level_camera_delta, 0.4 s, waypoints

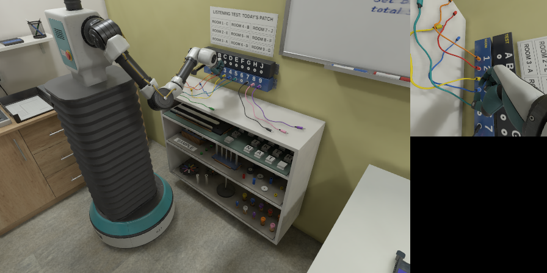R 75 560 1352, 55 81 18, -20 -8 98, 9, tips 17 30 106, 18 64 108, 6 44 74, -10 40 66, -21 39 59. Base. Camera 1549, -2 58 81, 100 3 0

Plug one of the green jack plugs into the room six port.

R475523432498550501501t500500500i500500500m500499500r500500499l501500499 B500500500
